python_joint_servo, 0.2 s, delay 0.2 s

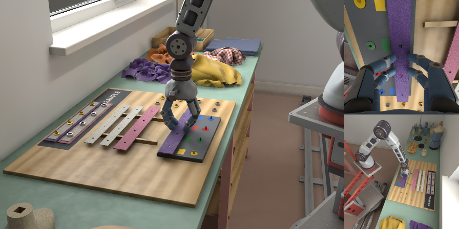R joints 61 39 120 -1 21 2, 507 -409 49, -1 0 -100, 47 -88 0, 23, tips 18 -19 146, 18 20 146, -18 21 146, -18 -22 147. Torso joints 417. Base. Camera 1322 362 581, -65 -64 -41, -71 71 0
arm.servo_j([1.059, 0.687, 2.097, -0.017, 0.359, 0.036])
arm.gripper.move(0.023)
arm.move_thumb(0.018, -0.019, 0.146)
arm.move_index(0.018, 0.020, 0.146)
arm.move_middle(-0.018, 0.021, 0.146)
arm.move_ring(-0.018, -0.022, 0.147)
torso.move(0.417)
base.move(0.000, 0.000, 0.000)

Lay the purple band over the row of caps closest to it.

arm.servo_j([1.059, 0.707, 2.096, -0.019, 0.340, 0.037])
arm.gripper.move(0.009)
arm.move_thumb(0.018, -0.021, 0.146)
arm.move_index(0.018, 0.019, 0.145)
arm.move_middle(-0.018, 0.020, 0.145)
arm.move_ring(-0.018, -0.020, 0.146)
